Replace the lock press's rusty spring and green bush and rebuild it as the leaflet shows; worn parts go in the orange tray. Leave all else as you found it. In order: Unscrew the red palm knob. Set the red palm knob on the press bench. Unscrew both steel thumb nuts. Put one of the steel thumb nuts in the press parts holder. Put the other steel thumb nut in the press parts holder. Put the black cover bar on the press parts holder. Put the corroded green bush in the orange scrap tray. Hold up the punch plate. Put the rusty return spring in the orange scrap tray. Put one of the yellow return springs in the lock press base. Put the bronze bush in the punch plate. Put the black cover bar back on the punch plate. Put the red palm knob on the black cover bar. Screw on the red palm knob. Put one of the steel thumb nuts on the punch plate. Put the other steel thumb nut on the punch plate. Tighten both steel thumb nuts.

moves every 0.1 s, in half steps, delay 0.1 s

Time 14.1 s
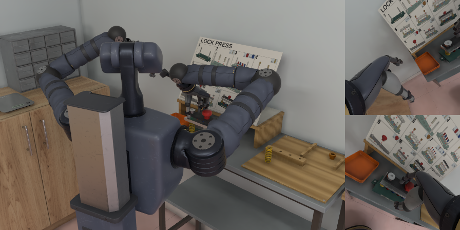C525 R519655591500600500570500572060t515510624i524582625m509590625r490541566l478539560e573603533 L466631630500600500430500428096t515512623i524395624m506394625r490460566l478461559e378617597

R526500445m496491499
R543504448m497497500
R552506464m498501501
R549500496m500506501
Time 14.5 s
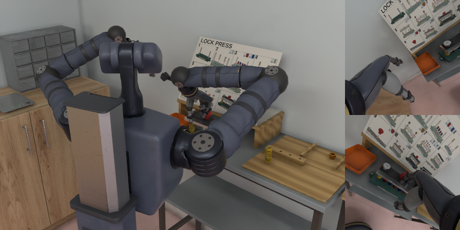C525 R523655580501600501570499572053t515510624i524582625m506575624r490541566l478539560e578600527 L466630630500600500430500428096t515512623i524395624m506394625r490460566l478461559e378617597

R540500522m500507501
R523500537
R507500544
R486500546
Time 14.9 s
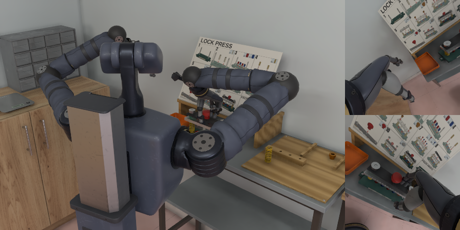C525 R532655582500600500570500571056t515510624i523581625m506582625r490541566l478539560e583603522 L466630629500600500430500428096t515512623i524395624m506394625r490460566l478461559e378617597

R467500545i502502500
R453500539i503497501
R448500528i502494501
R453498510i501495501
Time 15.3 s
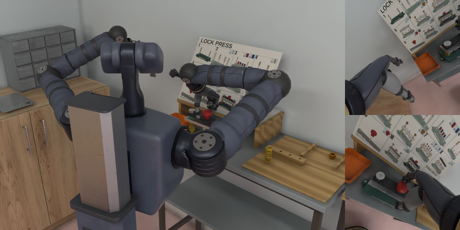C525 R528655591501600500571500570062t515510624i524587625m505588626r490541566l478539560e577603529 L466630630500600500430500428096t515512623i524395624m506394625r490460566l478461559e378617597

R460500491i500498500m501490499
R470500469m500488499
R485500454i499501499m499487499
R503500445m498487499
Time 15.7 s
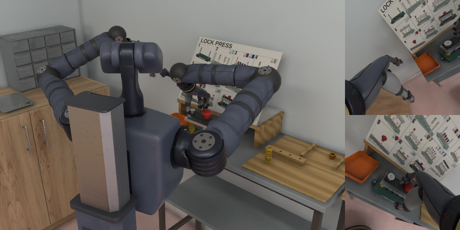C525 R520655591500600500570500572060t515510624i524582626m509590625r490541566l478539560e572602533 L466630630500600500430500428096t515512623i524395624m506394625r490460566l478461559e378617597

R523500443m497491499
R545504445
R553506462m498501500 L506500500
R548502494m499505501 L501502502
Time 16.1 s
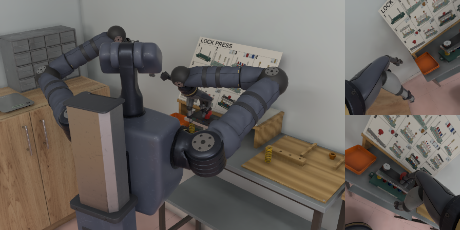C525 R523655580501600501570499572054t515510624i524582625m507576624r490541566l478539560e578601527 L466630629500600500430500428096t515512623i524395624m506394625r490460566l478461559e378617597

R537500520m499506501
R523500535m500505501
R507500544 L500500500
R487500548m500502500
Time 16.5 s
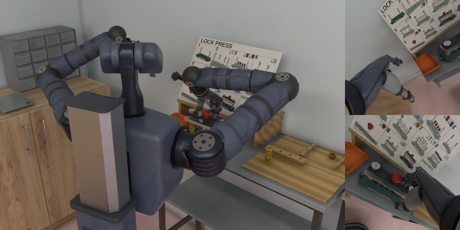C525 R532655582500600500570500571055t515510624i522581625m506581625r490541566l478539560e583604522 L466630630500600500430500428096t515512623i524395624m506394625r490460566l478461559e378618597

R468500547i503502501m500501500
R453500539e463488536
R449500525i503494501e462490534
R452498508i501496500m501494500
